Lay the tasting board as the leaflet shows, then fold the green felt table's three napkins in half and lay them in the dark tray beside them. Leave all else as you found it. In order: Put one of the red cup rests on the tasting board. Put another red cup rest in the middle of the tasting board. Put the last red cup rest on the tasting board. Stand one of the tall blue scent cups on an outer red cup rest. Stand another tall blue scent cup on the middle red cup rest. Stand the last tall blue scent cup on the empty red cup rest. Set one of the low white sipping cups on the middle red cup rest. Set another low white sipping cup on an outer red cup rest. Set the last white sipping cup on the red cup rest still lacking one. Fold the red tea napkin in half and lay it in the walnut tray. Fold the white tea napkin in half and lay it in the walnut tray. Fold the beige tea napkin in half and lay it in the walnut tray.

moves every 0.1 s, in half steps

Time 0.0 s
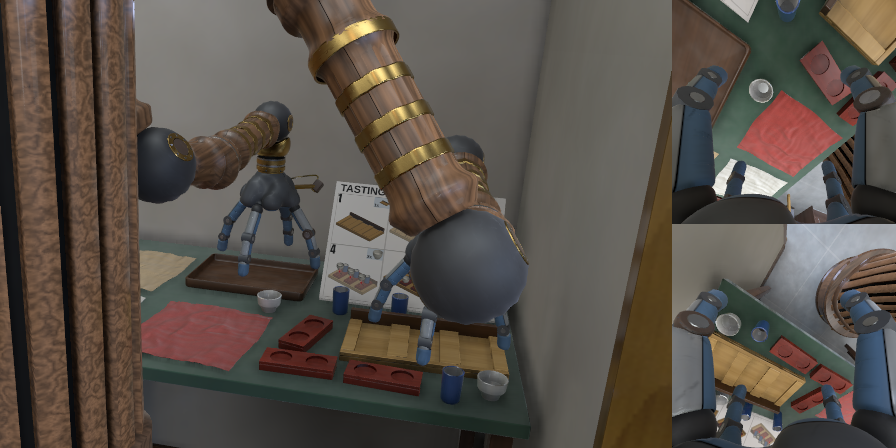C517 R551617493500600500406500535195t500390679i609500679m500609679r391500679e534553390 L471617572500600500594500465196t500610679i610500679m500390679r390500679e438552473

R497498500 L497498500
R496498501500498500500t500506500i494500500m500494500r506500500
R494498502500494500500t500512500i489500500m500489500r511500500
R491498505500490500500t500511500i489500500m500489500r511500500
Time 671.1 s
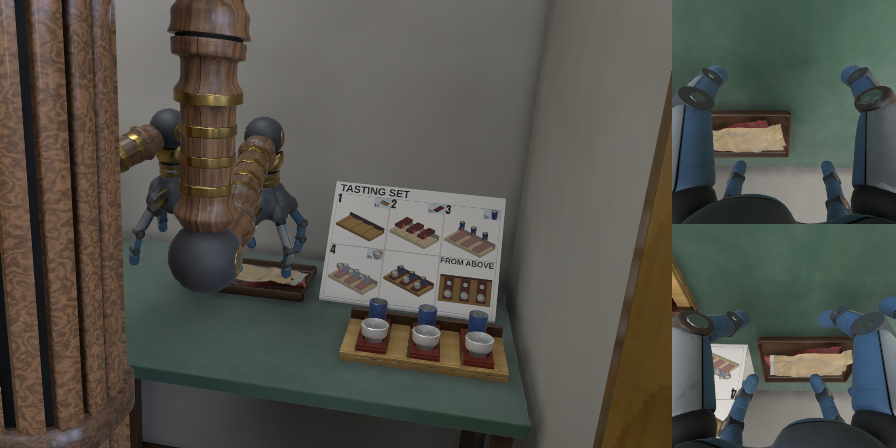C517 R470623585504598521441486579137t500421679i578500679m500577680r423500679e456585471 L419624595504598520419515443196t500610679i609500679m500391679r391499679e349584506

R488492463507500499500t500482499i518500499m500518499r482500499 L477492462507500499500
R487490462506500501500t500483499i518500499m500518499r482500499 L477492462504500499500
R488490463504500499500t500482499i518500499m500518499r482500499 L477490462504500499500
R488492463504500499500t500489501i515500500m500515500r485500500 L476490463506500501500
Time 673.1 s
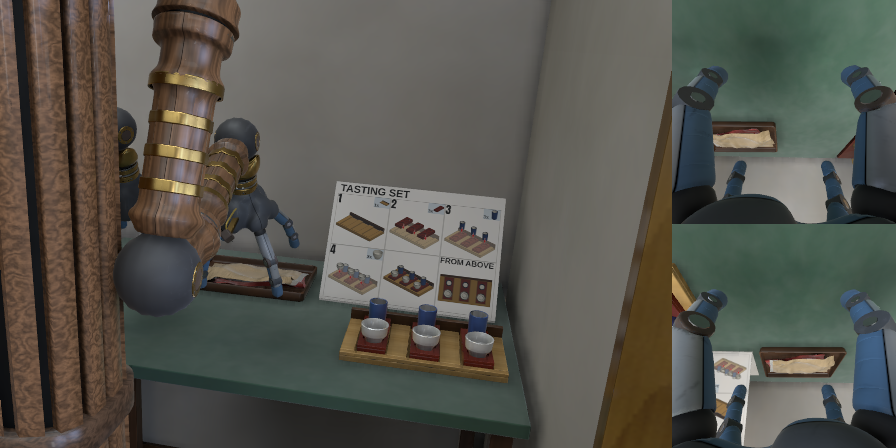C517 R463618560506594533440477577195t500390679i610500679m500610679r390500679e449579437 L404618570506594534420525445196t500610679i609500679m500391679r391499679e332583474

hold
hold
hold
hold
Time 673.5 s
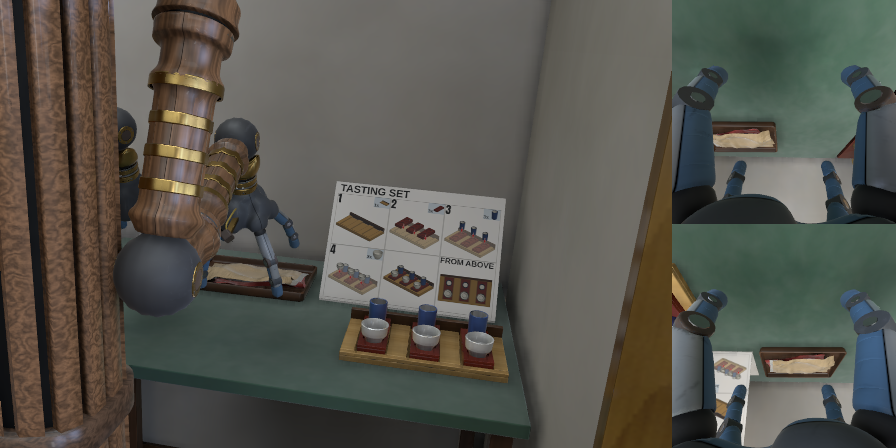C517 R463618560506594533440477577195t500390679i610500679m500610679r390500679e449579437 L404618570506594534420525445196t500610679i609500679m500391679r391499679e332583474

done
